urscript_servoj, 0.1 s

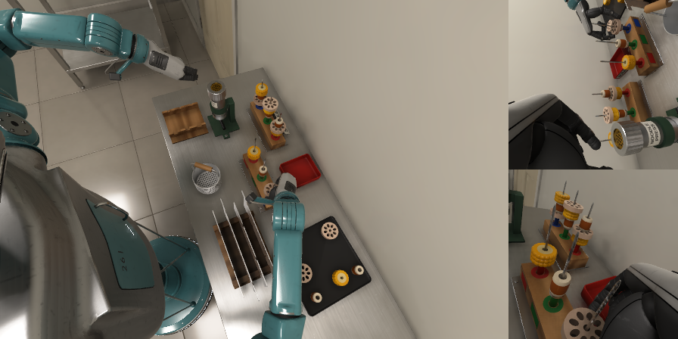R joints 60 28 -61 93 53 -60 36, 536 -35 100, -13 28 -95, 90 43 0, 31, tips 15 13 124, 16 76 125, 6 44 69. L joints 31 90 -19 131 68 -44 -24, 474 349 271, 58 32 -74, -50 87 -1, 14, tips 15 -26 125, 16 -67 126, 6 -44 74. Torso joints 323. Base. Camera 317 -204 822, 26 32 -91, 84 -53 5
servoj([1.0476, 0.4839, -1.0701, 1.6300, 0.9276, -1.0433, 0.6320]) # right
rq_move(171) # right
set_thumb([0.015, 0.013, 0.124]) # right
set_index([0.016, 0.076, 0.125]) # right
set_middle([0.006, 0.044, 0.069]) # right
servoj([0.5390, 1.5732, -0.3376, 2.2798, 1.1889, -0.7764, -0.4147]) # left
rq_move(218) # left
set_thumb([0.015, -0.026, 0.125]) # left
set_index([0.016, -0.067, 0.126]) # left
set_middle([0.006, -0.044, 0.074]) # left
set_torso([0.323])
set_base([0.000, 0.000, 0.0000])

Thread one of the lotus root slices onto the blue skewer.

servoj([1.0288, 0.4799, -1.0756, 1.6153, 0.9126, -1.0194, 0.6234]) # right
rq_move(211) # right
set_thumb([0.016, 0.017, 0.124]) # right
set_index([0.016, 0.073, 0.125]) # right
rq_move(217) # left
set_base([0.000, 0.000, -0.0001])
